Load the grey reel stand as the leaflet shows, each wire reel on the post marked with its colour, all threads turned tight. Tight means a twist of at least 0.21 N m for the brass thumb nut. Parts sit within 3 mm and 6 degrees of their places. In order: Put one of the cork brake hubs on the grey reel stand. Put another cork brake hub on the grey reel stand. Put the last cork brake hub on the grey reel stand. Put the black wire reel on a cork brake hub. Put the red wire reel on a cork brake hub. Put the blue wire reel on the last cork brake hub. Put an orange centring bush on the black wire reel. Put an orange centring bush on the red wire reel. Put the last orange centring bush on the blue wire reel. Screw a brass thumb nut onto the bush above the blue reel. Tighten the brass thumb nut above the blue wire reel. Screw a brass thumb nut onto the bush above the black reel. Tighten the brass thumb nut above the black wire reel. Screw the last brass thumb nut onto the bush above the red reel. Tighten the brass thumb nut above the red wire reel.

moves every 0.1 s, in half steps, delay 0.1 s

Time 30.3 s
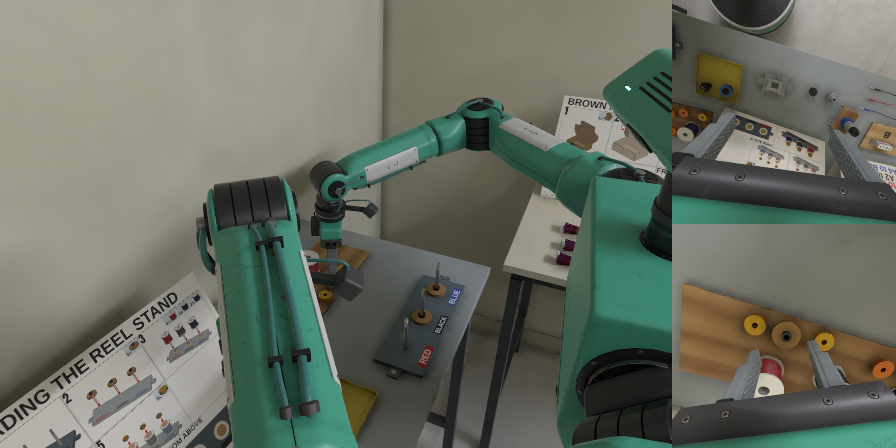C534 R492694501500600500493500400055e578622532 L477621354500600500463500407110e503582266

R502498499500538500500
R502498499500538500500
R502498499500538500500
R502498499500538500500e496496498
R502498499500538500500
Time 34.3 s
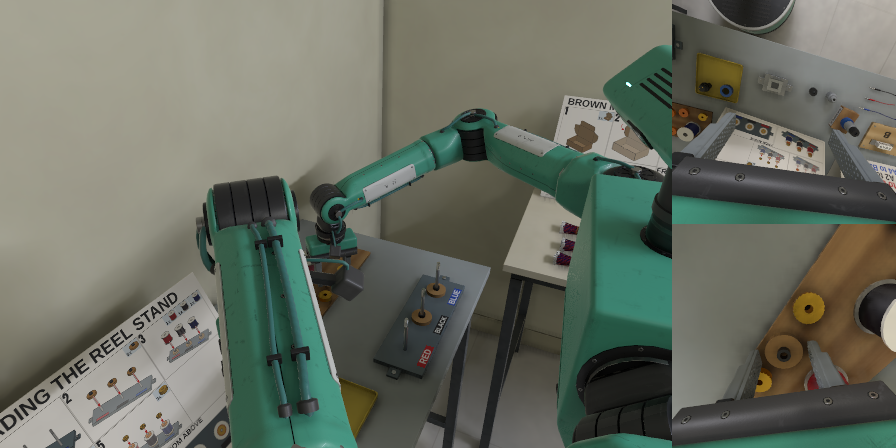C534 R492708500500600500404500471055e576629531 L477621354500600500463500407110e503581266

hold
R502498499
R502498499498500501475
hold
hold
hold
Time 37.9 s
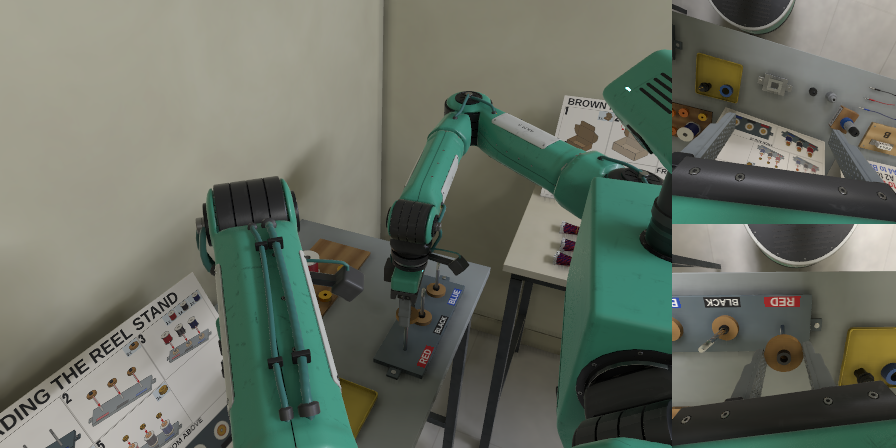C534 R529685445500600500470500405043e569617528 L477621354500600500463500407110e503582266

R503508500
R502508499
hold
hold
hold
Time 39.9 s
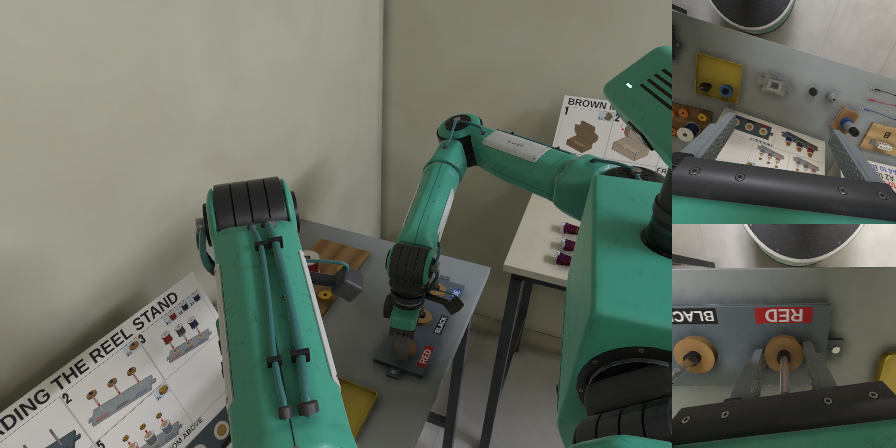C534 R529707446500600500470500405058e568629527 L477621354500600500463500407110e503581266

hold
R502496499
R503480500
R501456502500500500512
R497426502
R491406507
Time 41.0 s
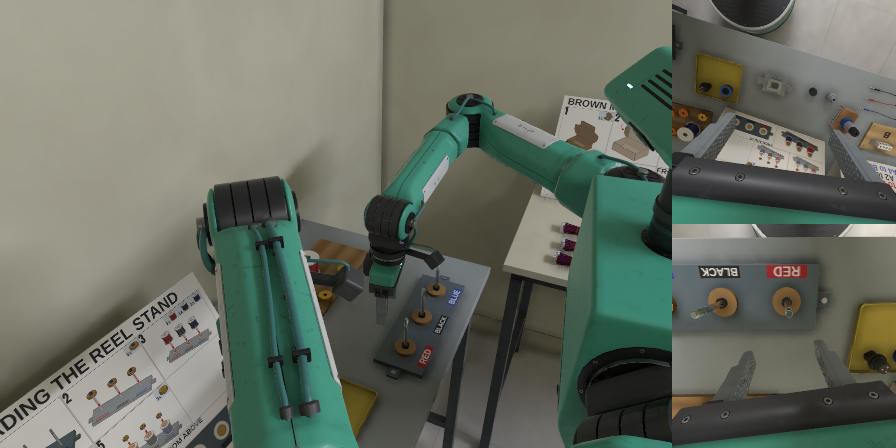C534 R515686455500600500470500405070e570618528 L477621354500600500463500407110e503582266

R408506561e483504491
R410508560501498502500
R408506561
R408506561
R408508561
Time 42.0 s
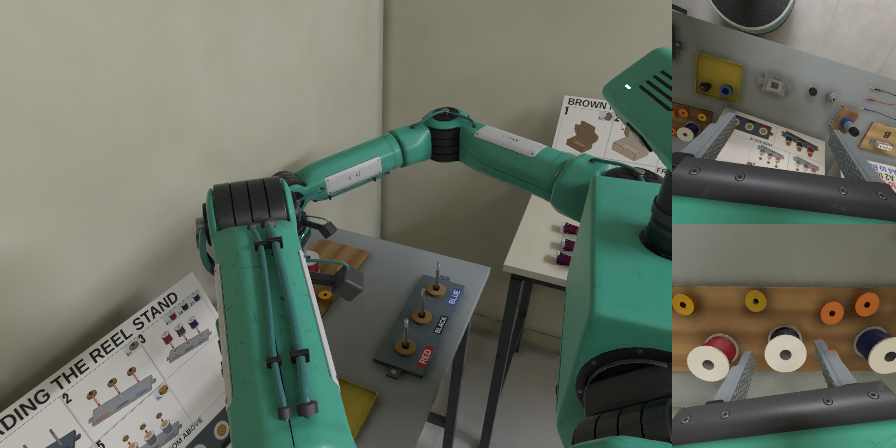C534 R470691485501600499471500404070e555623518 L477621354500600500463500407110e503582266

hold
hold
hold
R499512496
R497524492
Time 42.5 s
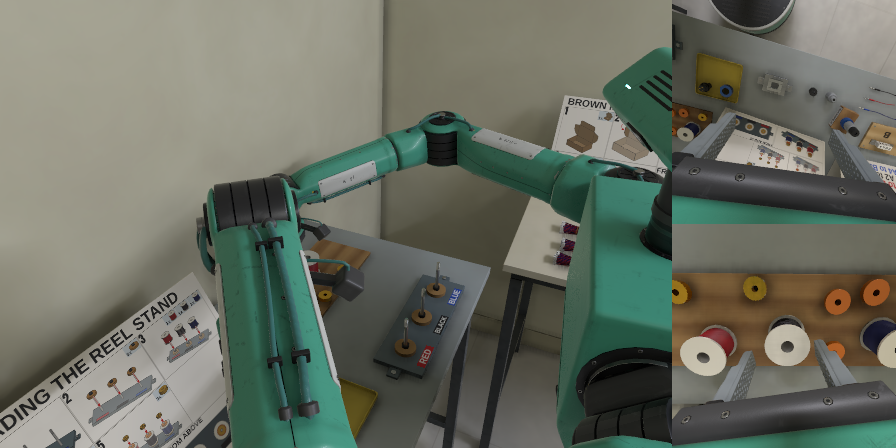C534 R468692486500600500471500404070e554624517 L477621354500600500463500407110e503582266

R499532493
R502530499
R503520500
R503510500
Re493498495
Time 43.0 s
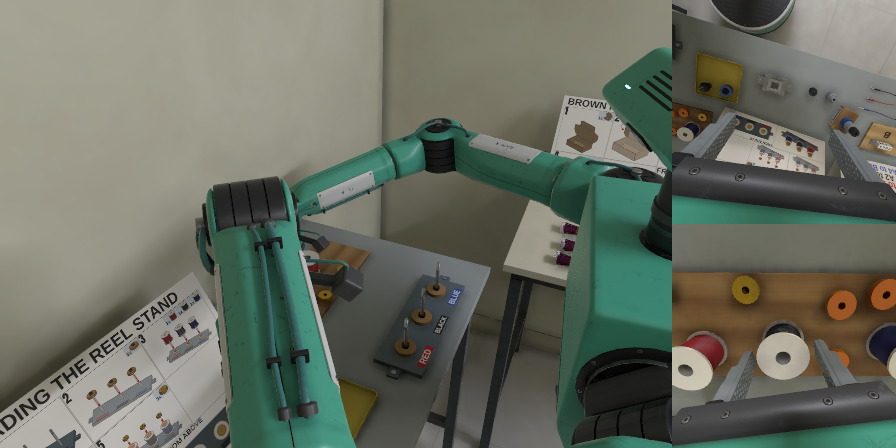C534 R468699485500600500471500404070e553627516 L477621354500600500463500407110e503582266

hold
R501496502
R503498500500500500474
hold
hold
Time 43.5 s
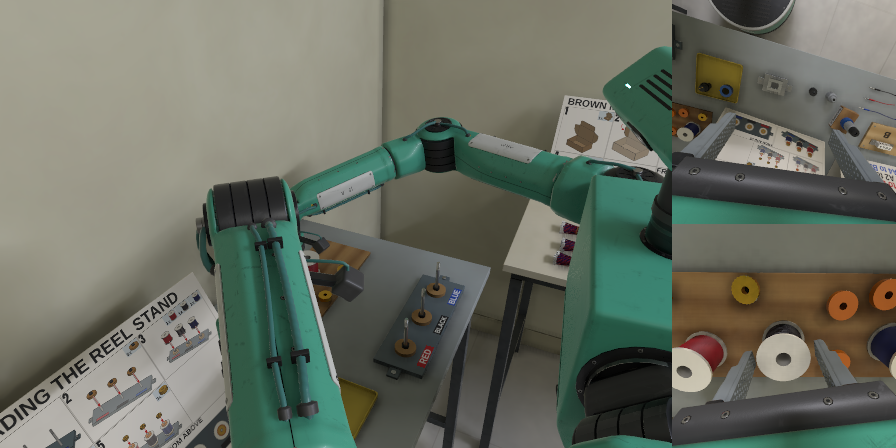C534 R468700485500600500471500404057e553626516 L477621354500600500463500407110e503582266

hold
R503494500
R503478500
R504458499
R518430496
R537416492
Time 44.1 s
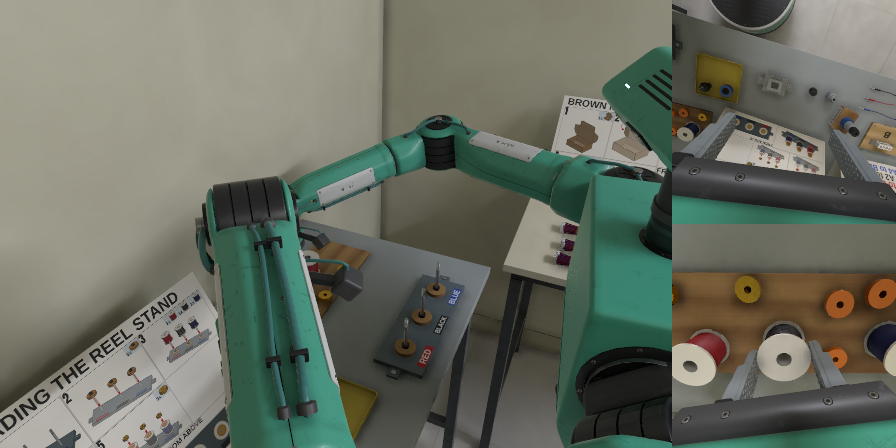C534 R468694485500600500471500404057e555623518 L477621354500600500463500407110e503582266

R565426485
R591450480
R604470477
R608478476e562482538
R607480475
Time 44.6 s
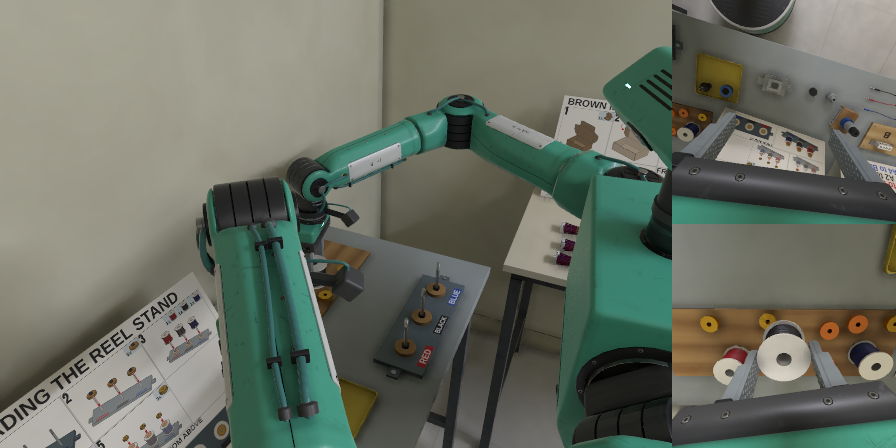C534 R488680480499600500471500404057e570616528 L477621354500600500463500407110e503582266

R609480473
R609480473
R610482475
R610482475e561492523
R607482475e559492520
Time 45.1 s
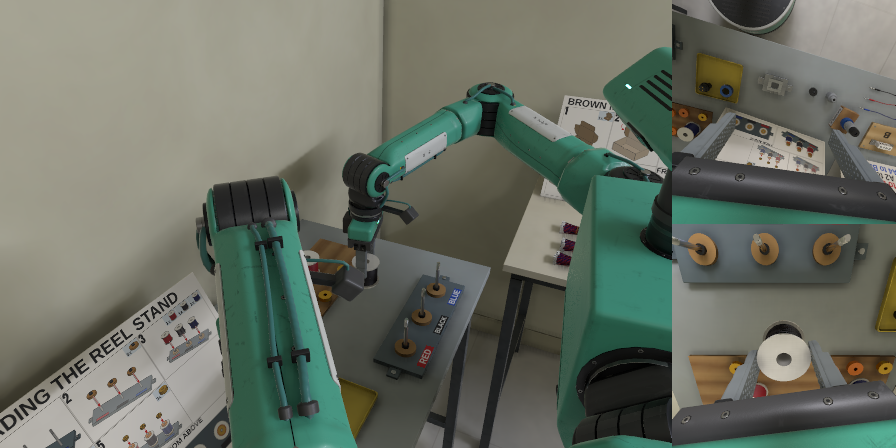C534 R516675473499600500471500404057e587614535 L477621354500600500463500407110e503582266

R604484474e556492517
R596490476
R572500482
R549508487
R525508493
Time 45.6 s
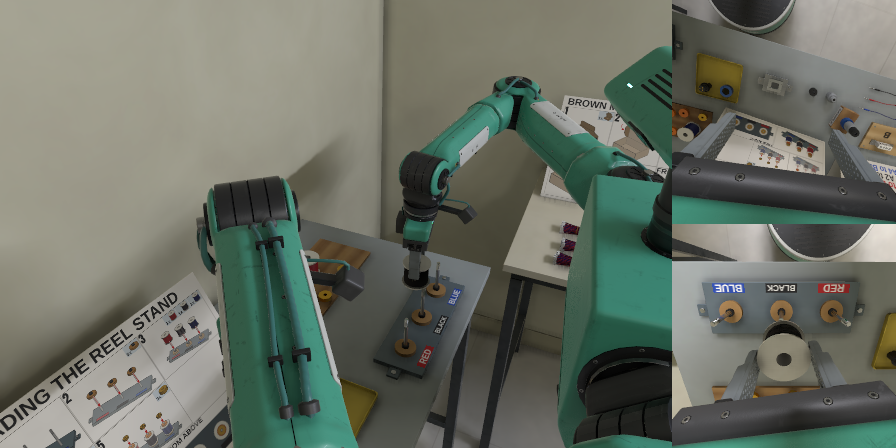C534 R539674468499600500471500404057e598613539 L477621354500600500463500407110e503582266

hold
hold
hold
R502514499
R503532500
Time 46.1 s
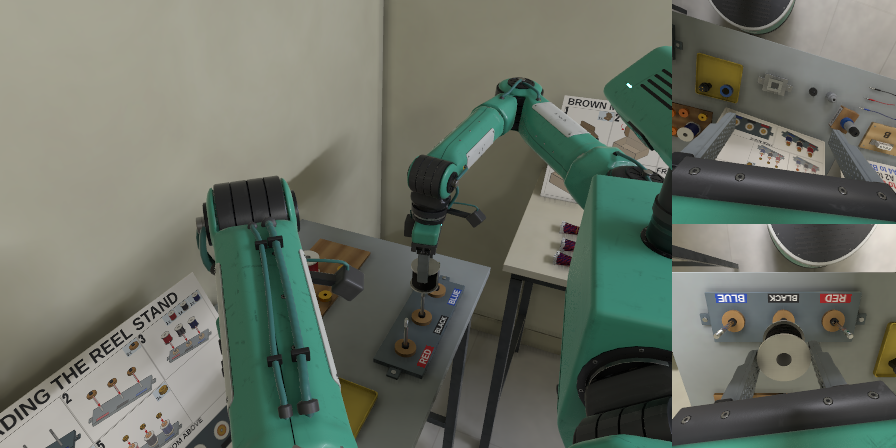C534 R541676467500600500471500404057e599614539 L477621354500600500463500407110e503582266

R501558502
R503574500
R504574499e492528499
R502560499
R502536499
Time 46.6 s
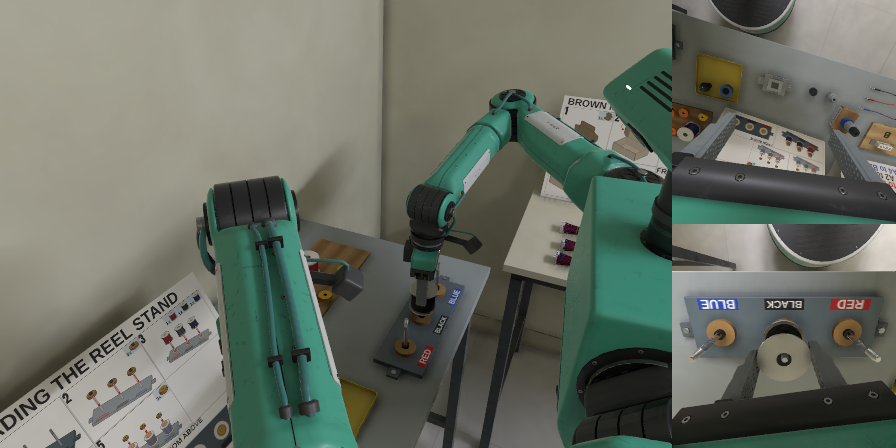C534 R541693467500600500471500404057e597622539 L477621354500600500463500407110e503583266

R502516499
R502510499
R502508499
hold
hold
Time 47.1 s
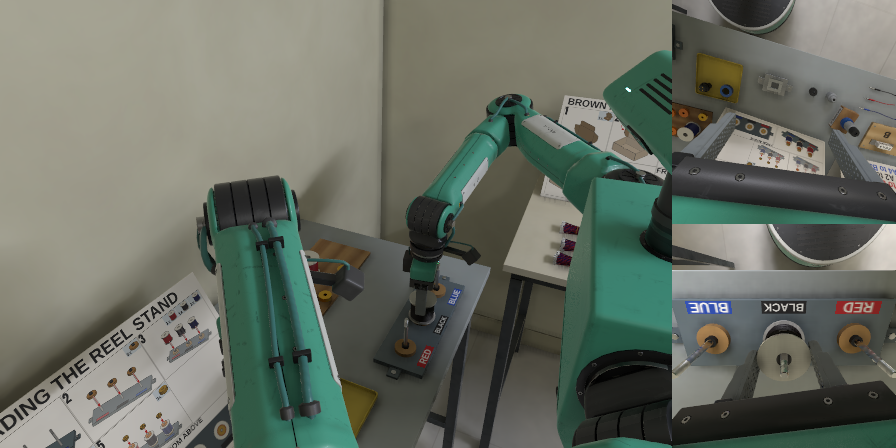C534 R541697467500600500471500404057e597623539 L477621354500600500463500407110e503582266

hold
R503498500500500500515
hold
hold
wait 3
R502490499
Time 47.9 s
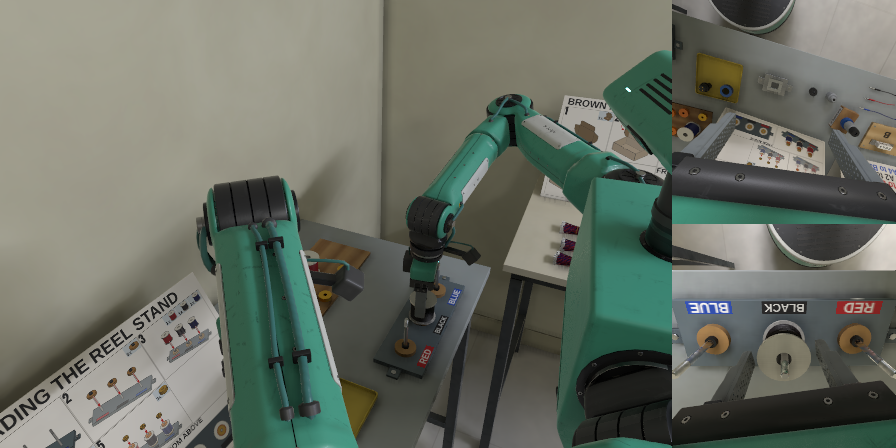C534 R541696467500600500471500404072e597623539 L477621354500600500463500407110e503582266

R500472500
R489454509
R467444523
R444454539500500500497
R424478552
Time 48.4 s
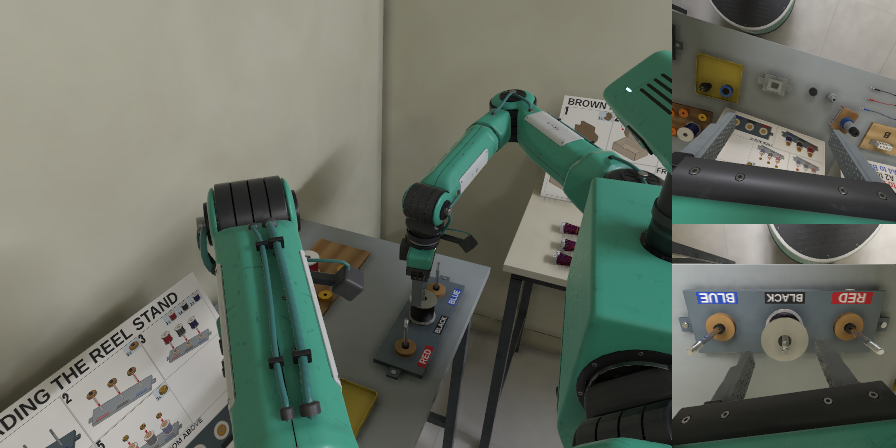C534 R536687471500600500471500404072e597619539 L477621354500600500463500407110e503582266

R416500558e471494492
R413506561
R414504559
R414504559
R414506559
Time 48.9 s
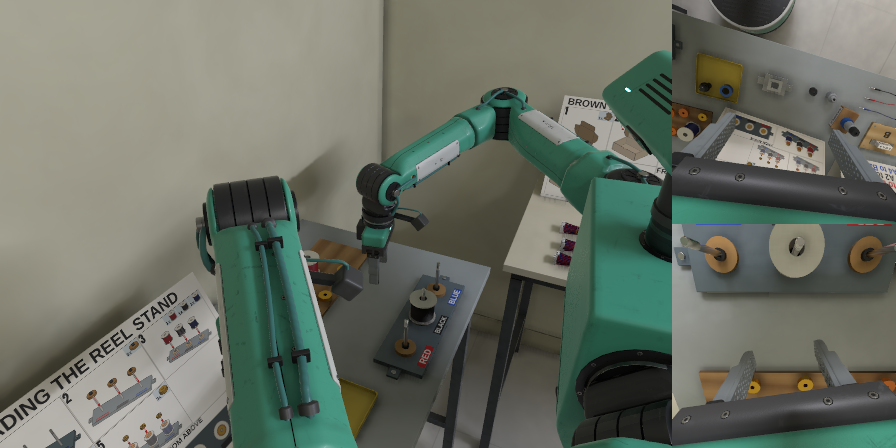C534 R513687486501600499471500404069e589619536 L477621354500600500463500407110e503582266

R414506559
R414504559e448498479
R413504561501502502500
R414506559
R419508556
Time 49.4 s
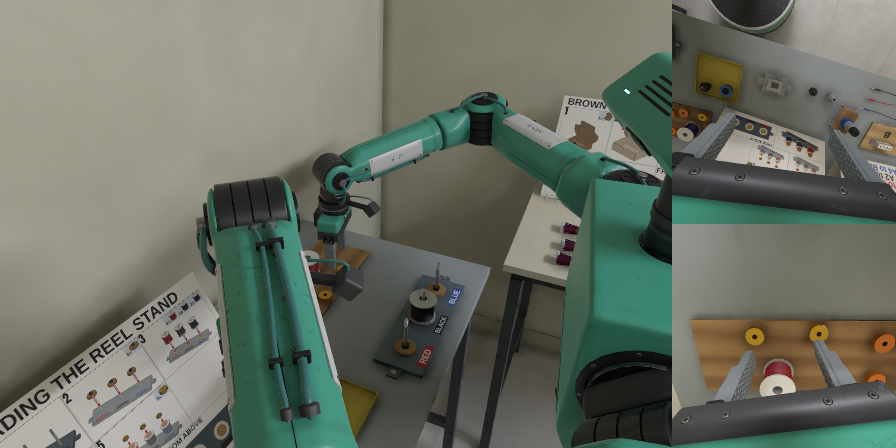C534 R490688502501600499470499405069e575620531 L477621354500600500463500407110e503583266

R433514545
R455518530
R475516517502500503500
hold
hold
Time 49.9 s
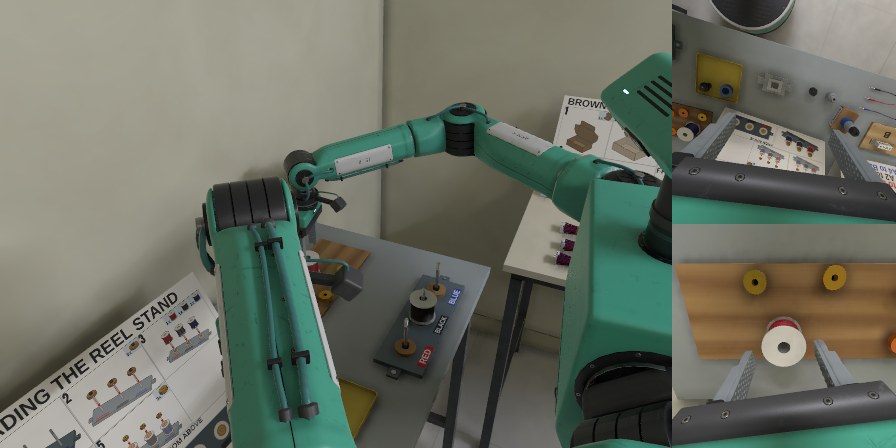C534 R477692511500600500470500405069e567623527 L477621354500600500463500407110e503583266

hold
hold
R502512499
R503526500
R503532500
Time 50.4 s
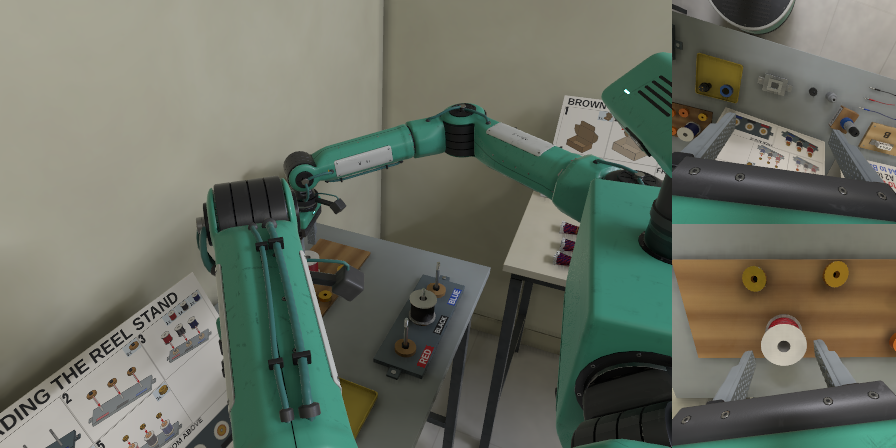C534 R477694511500600500470500405069e567624527 L477621354500600500463500407110e503583266

R500530500
R502520499
R503508500
R503500500
hold
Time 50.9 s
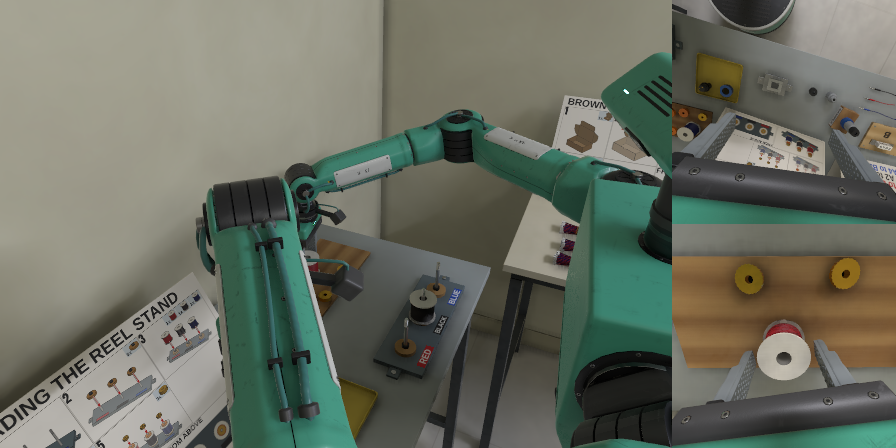C534 R477700511500600500470500405069e567626526 L477621354500600500463500407110e503583266

R502498499500500500475
hold
hold
hold
R503496500
R503480500
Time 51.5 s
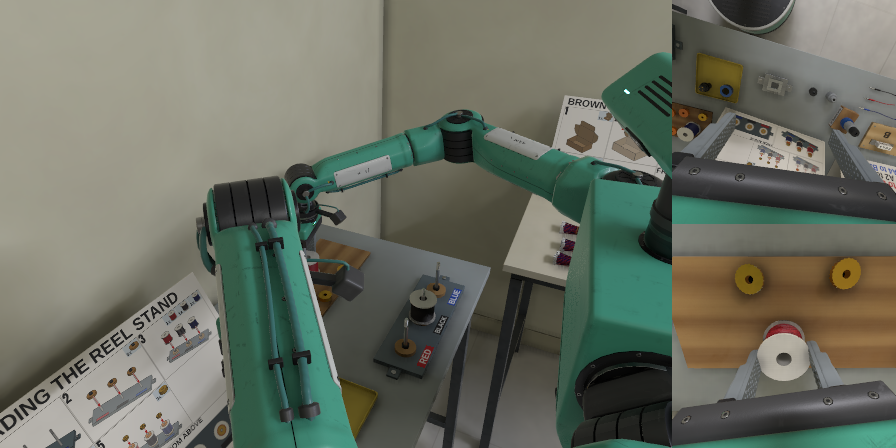C534 R477700511500600500470500405053e567626526 L477621354500600500463500407110e503583266

R503458498
R510432487
R522418473e516460508
R540426451e521462511
R557450433e525474513
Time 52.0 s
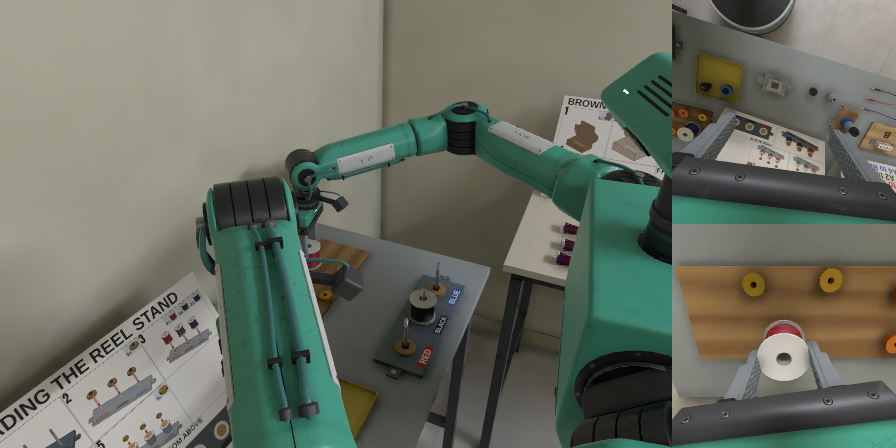C534 R480686507499600500470500405053e571619529 L477621354500600500463500407110e503582266

R567470420e525486513
R567478417e524488512
R569484416e515490506
R569484416e515490506
R569484416
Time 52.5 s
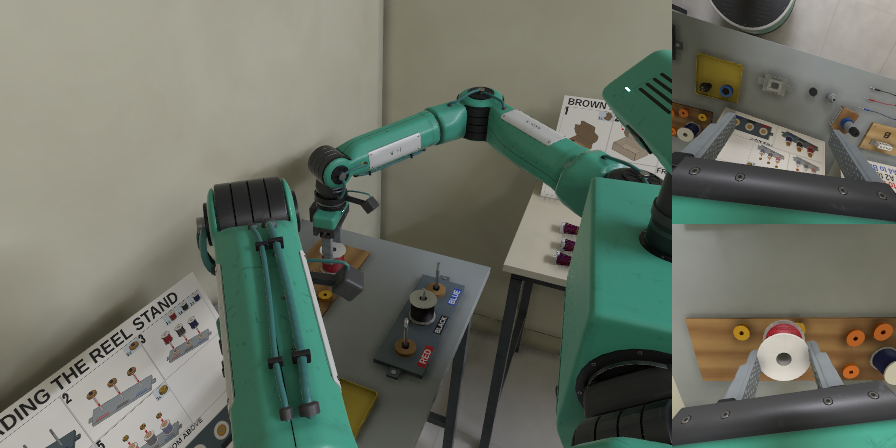C534 R497679487499600501470500405053e578615532 L477621354500600500463500407110e503583266

R569484416
R567484417
R569482416
R569484413e487484493
R568484414
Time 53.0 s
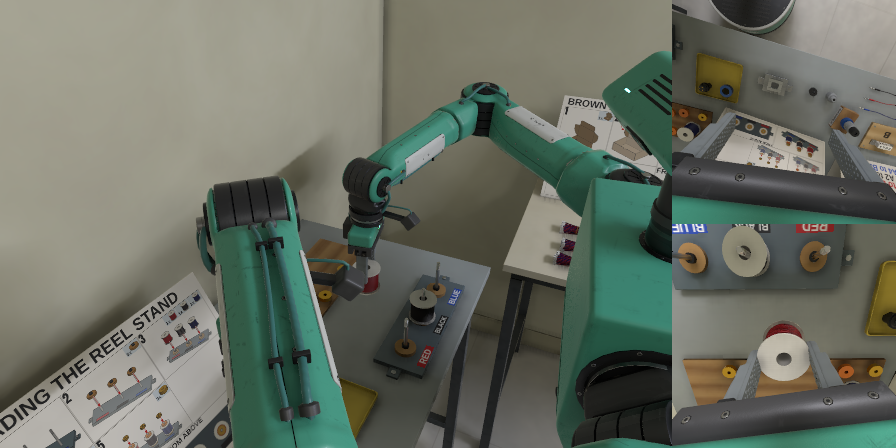C534 R514675465499600501470500405053e577612531 L477621354500600500463500407110e503583266

R564486420
R559490426
R544502446
R530510464
R516510482
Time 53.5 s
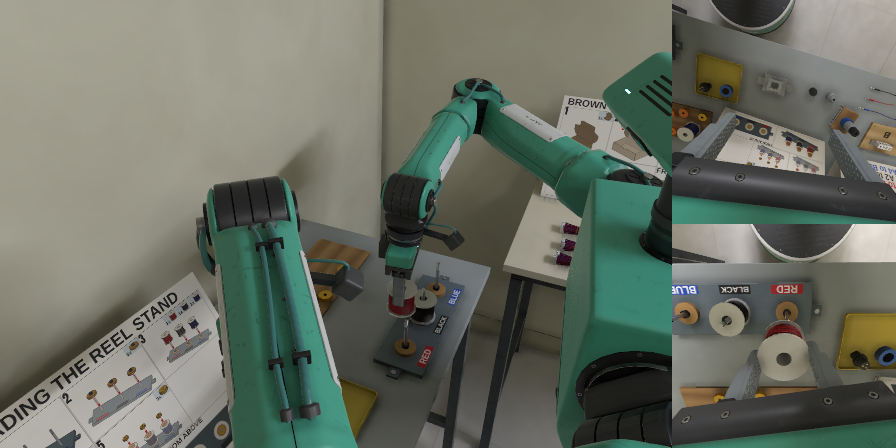C534 R528673447499600501470501405053e571610528 L477621354500600500463500407110e503583266

hold
hold
hold
R501512502
R501532502
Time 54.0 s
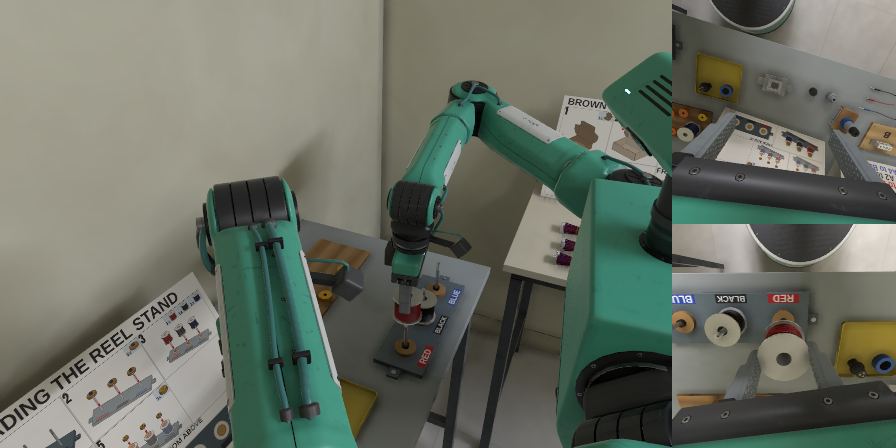C534 R529676445500600500470500405053e570611527 L477621354500600500463500407110e503583266

R501558502e494530502
R503574500e490536497
R503572500e492538499
R503560500e493536498
R503534500e497522500
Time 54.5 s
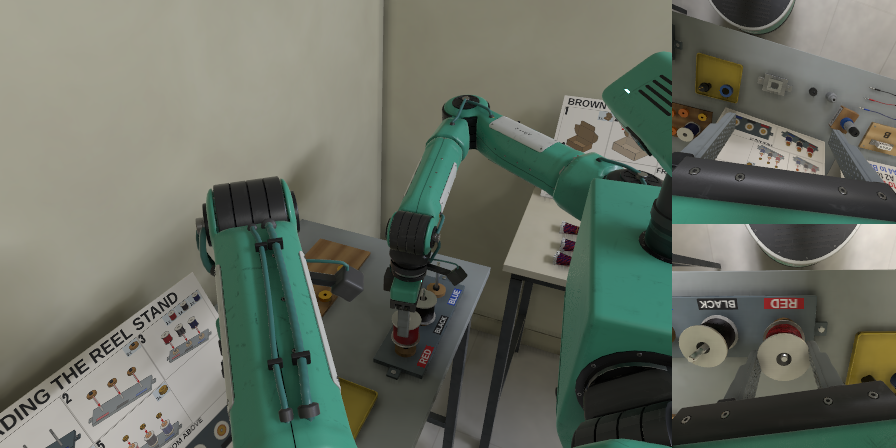C534 R529692446500600500470500405053e568620527 L477621354500600500463500407110e503582266

R504520499e498512501
R502508499 Le497498502
R502508499
hold
hold
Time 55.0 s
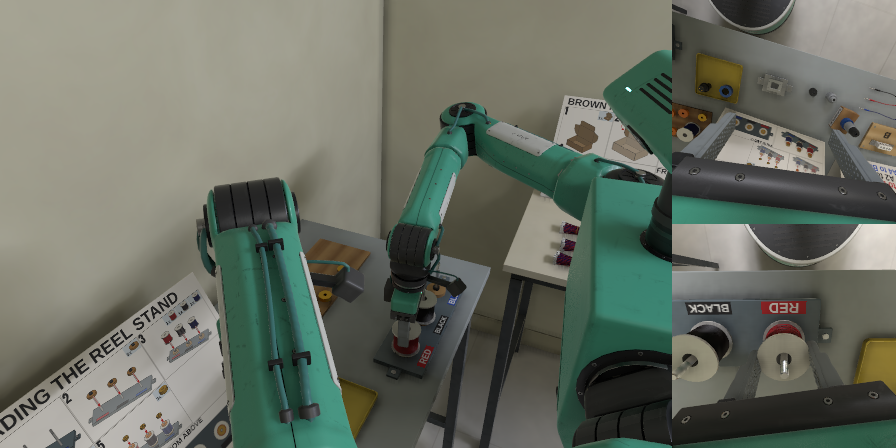C534 R529696445500600500470500405053e568623527 L477621354500600500463500407110e503582266

R503498500
hold
hold
hold
R503498500500500500519
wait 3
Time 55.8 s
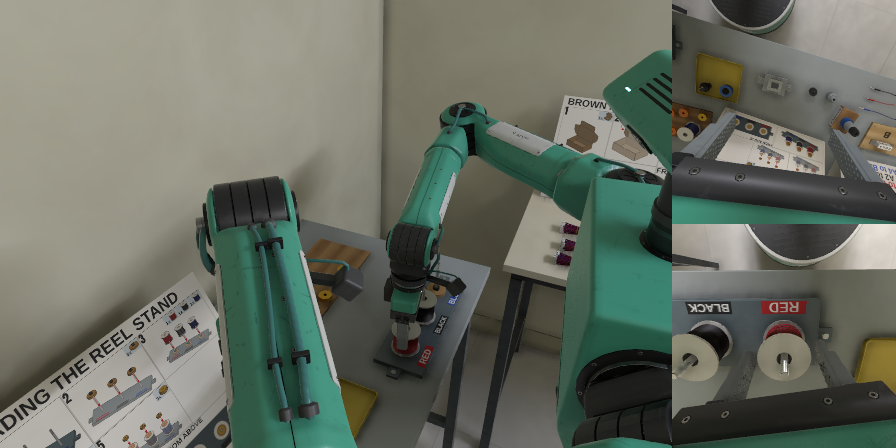C534 R529696446500600500470500405072e568623527 L477621354500600500463500407110e503582266

R500490500
R500470500
R486452501
R458444505e491466495
R428456508500500500497e476472483
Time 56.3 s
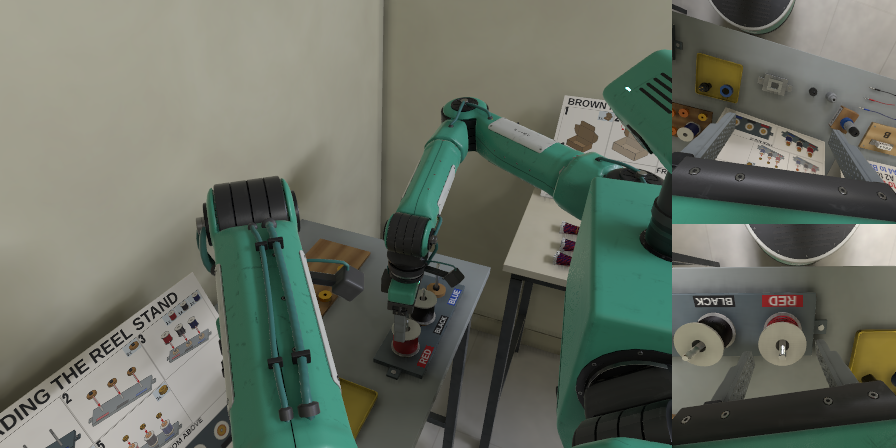C534 R525688446500600500470500405072e567618527 L477621354500600500463500407110e503582266

R406480510e463488476
R396500510e458502472
R395504511
R395508511
R395504511
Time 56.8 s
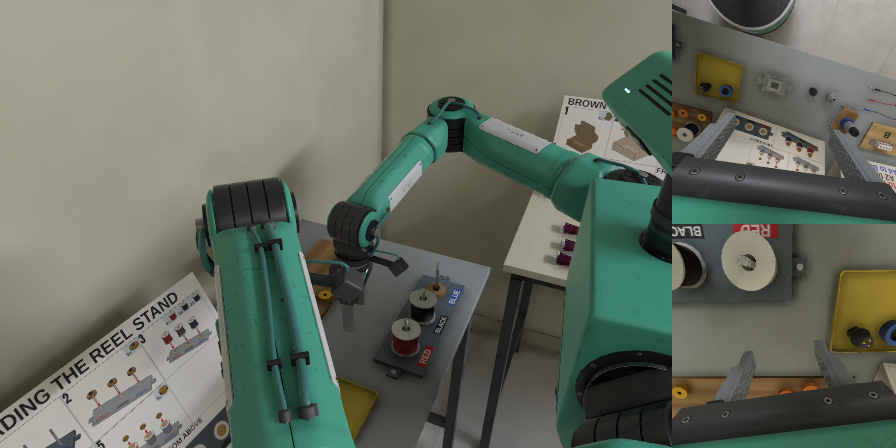C534 R498686449501600500470500405069e556617519 L477621354500600500463500407110e503583266

R395506511
R393506512
R392506511
R395506511
R397506512500498503500
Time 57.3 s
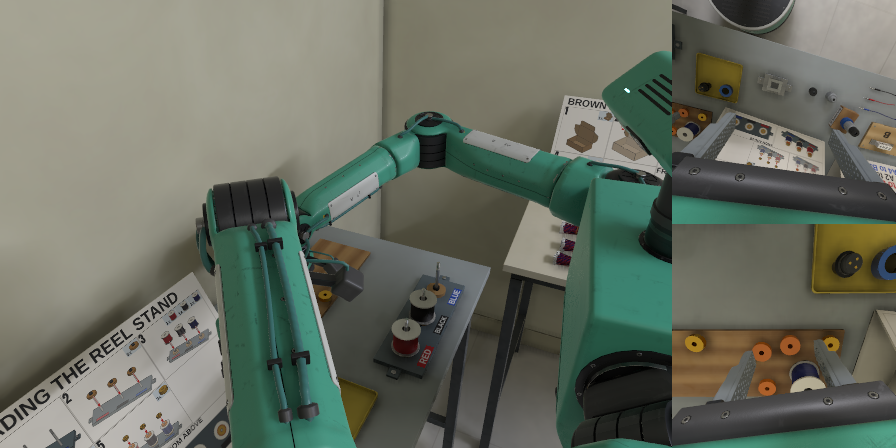C534 R469688452501600500470500405069e543621506 L477621354500600500463500407110e503582266

R400508512
R419514510
R444520506
R471518505
R490510503
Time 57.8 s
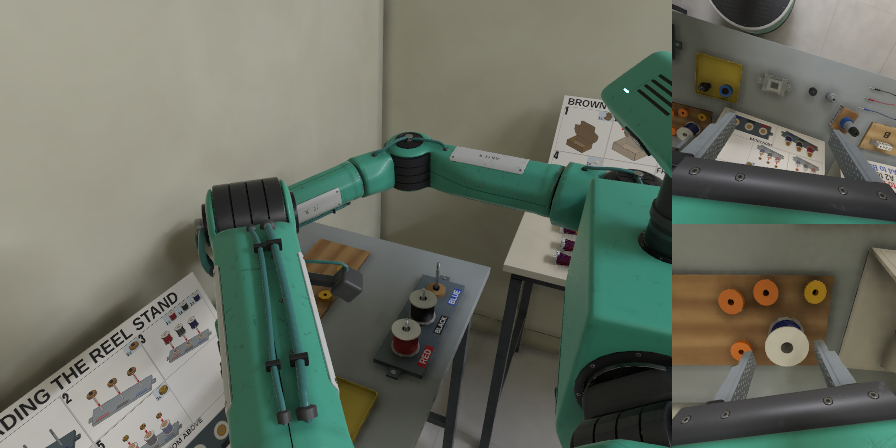C534 R450692454500600500471500404069e534625493 L477621354500600500463500407110e503582266

R500500503
hold
hold
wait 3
R502498503
hold
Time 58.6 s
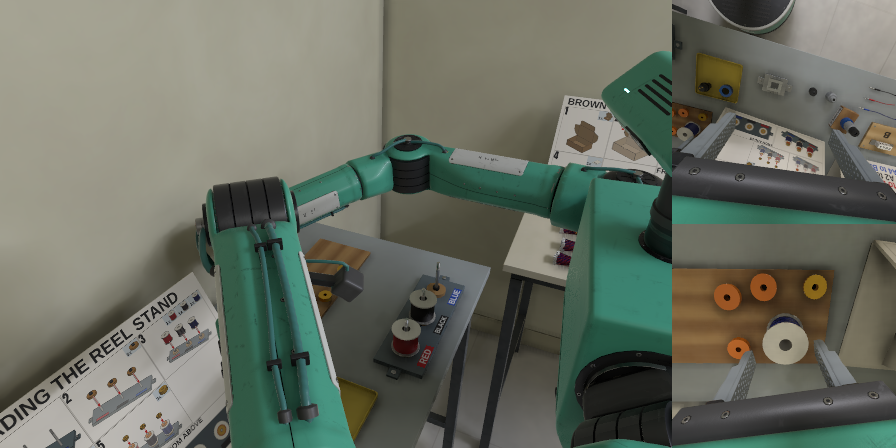C534 R450692454500600500471500404069e534625493 L477621354500600500463500407110e503582266

hold
hold
R505512496
R506524495
R505532496e495510491
R502528499e494510489
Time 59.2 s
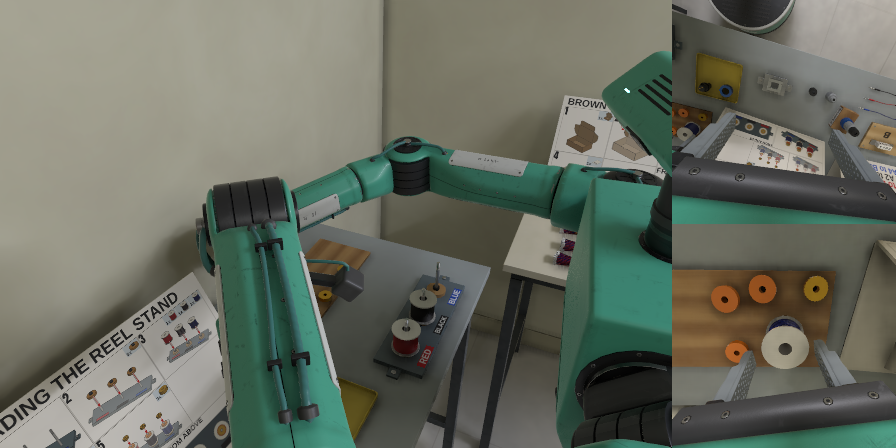C534 R450696453500600500471500404069e533627492 L477621354500600500463500407110e503582266

R503518500
R504510499
hold
hold
R501496502500500500475
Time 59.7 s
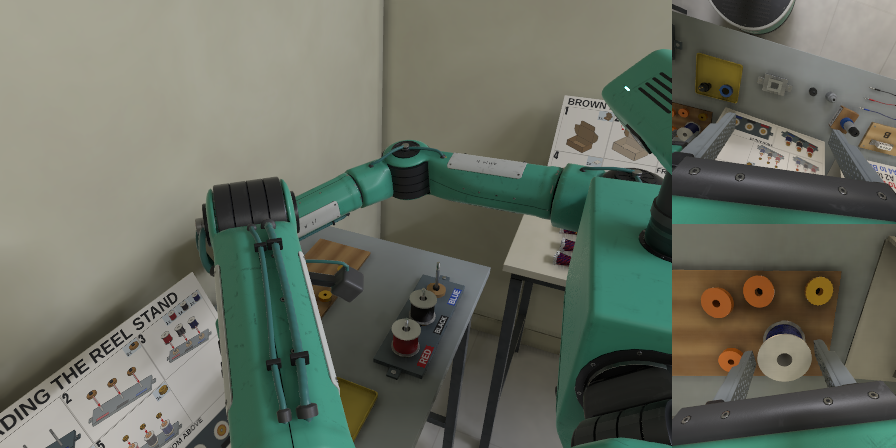C534 R450700453500600500471500404069e533628492 L477621354500600500463500407110e503582266

hold
R503498500
hold
R503494500
R503480500
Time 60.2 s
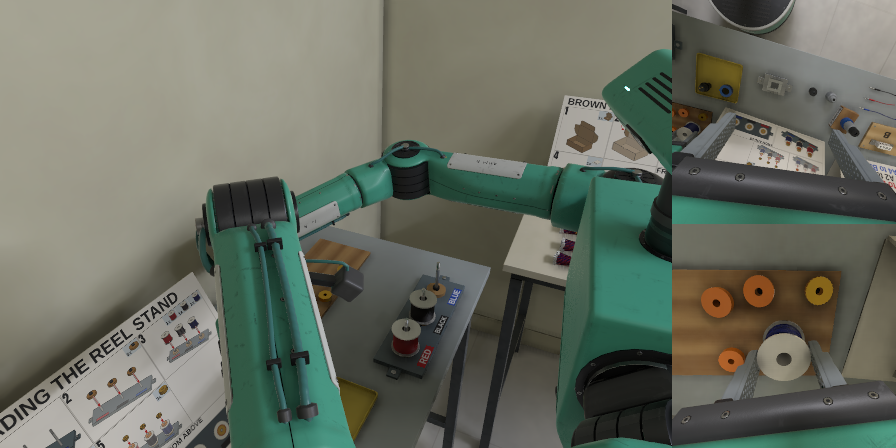C534 R450700453500600500471500404057e533628492 L477621354500600500463500407110e503582266

R506458501
R518432506
R535416513
R564430524
R587454534
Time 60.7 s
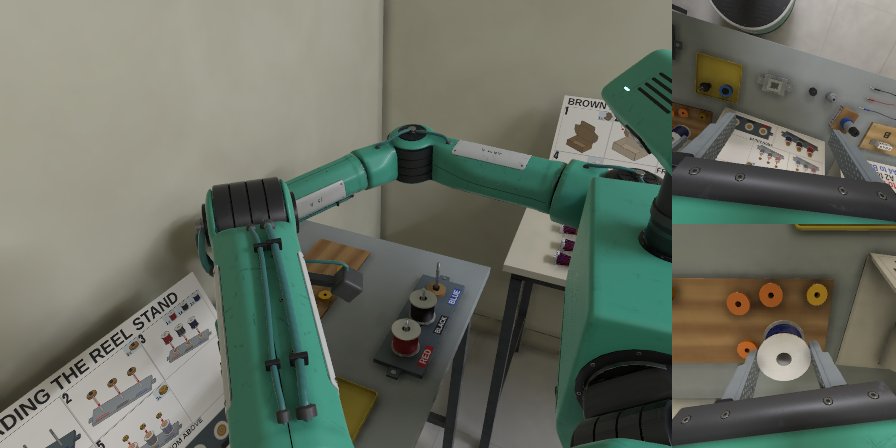C534 R457684455499600500471500404057e538619500 L477621354500600500463500407110e503582266

R598474538
R602482537
R604486536
R605486537
R606486539
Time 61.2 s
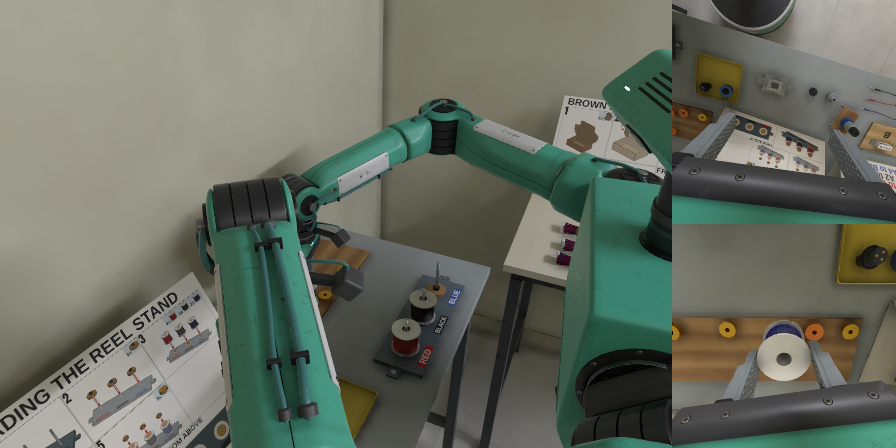C534 R483679465499600500471500404057e558615520 L477621354501600500463500407110e503582266

R604488538e580490554
R602488537
R605486537
R605486537
R605486537
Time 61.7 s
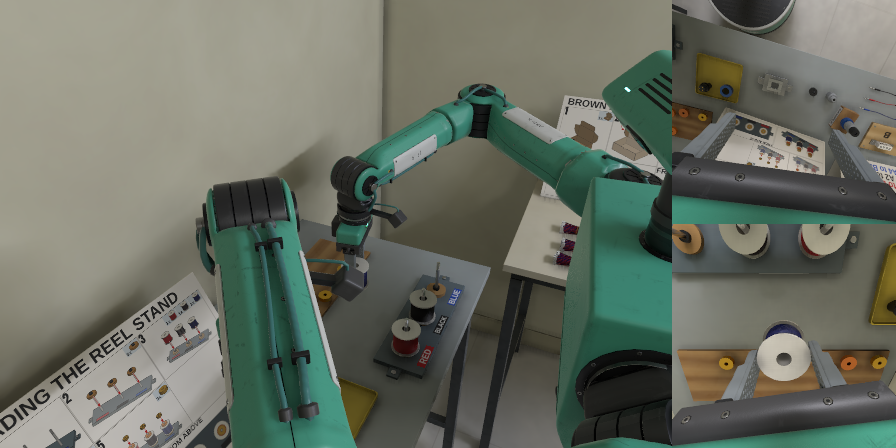C534 R510676474499600500471500404057e582614533 L477621354500600500463500407110e503582266

R605486537
R602488537
R605488537e608502522
R604488536
R598488535
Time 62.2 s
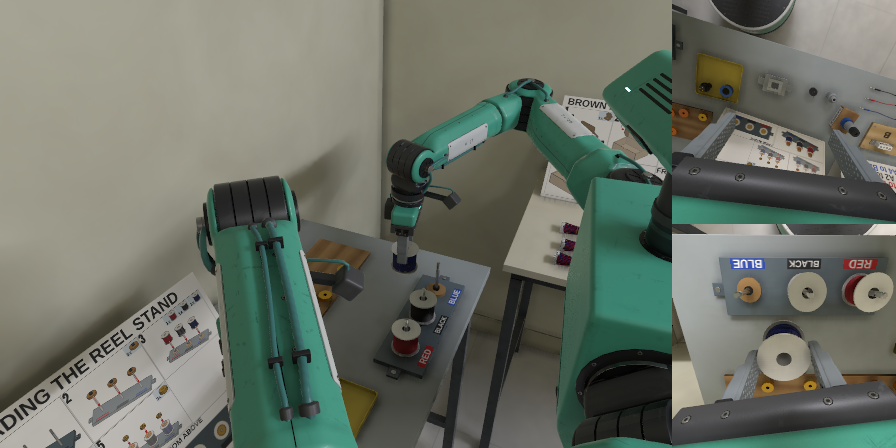C534 R537673484499600500471499404057e611615541 L477621354500600500463500407110e503583266

R589494532
R567504524
R545512516
R523510507
hold
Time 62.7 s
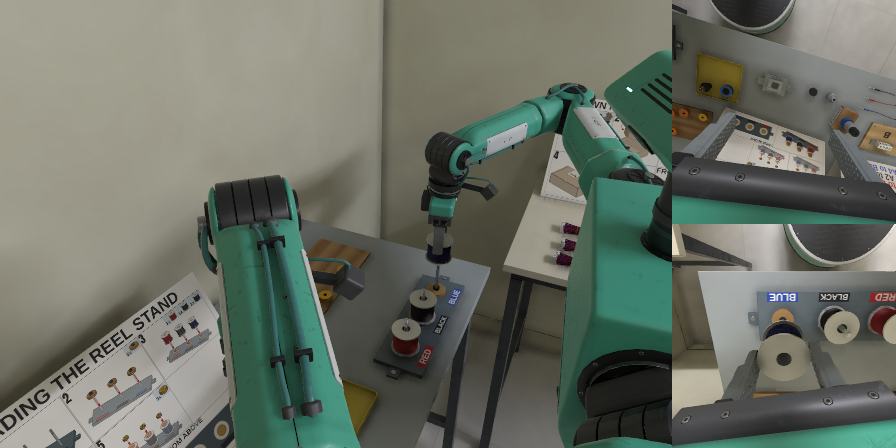C534 R553674489500600499471499404057e630619541 L477621354500600500463500407110e503582266

hold
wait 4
R500498497
hold
hold
hold
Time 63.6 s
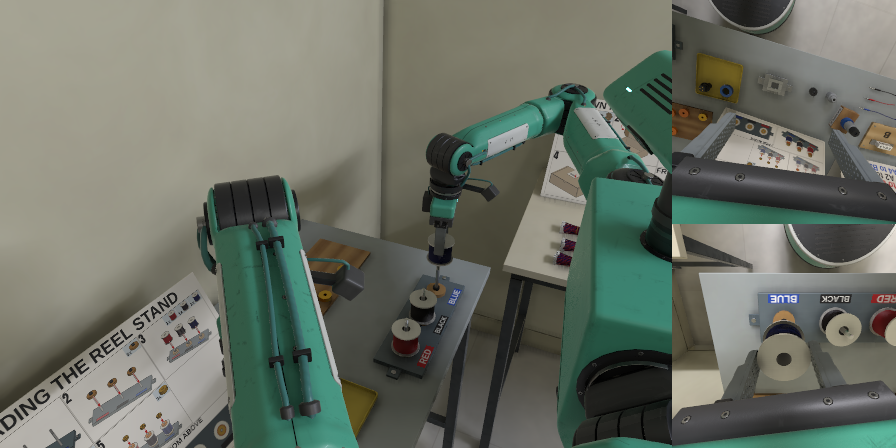C534 R553675489500600499471499404057e630619541 L477621354500600500463500407110e503582266

R502512499
R500532500
R500558500
R502574499
R503572498e490512500
